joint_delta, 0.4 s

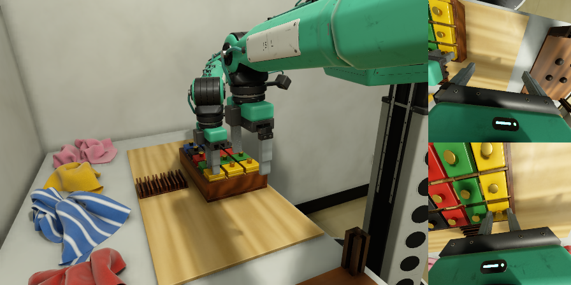R joints 63 10 -87 93 63 -89 65, 498 62 853, 0 0 -100, -30 96 0, 32. L joints 79 57 -95 129 77 -83 90, 428 228 950, -1 0 -100, -29 96 0, 110. Torso joints 696. Base. Camera 527 753 1187, -5 -93 -35, -100 7 -6

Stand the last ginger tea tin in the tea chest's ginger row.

R518504518521520473508499 B500500500
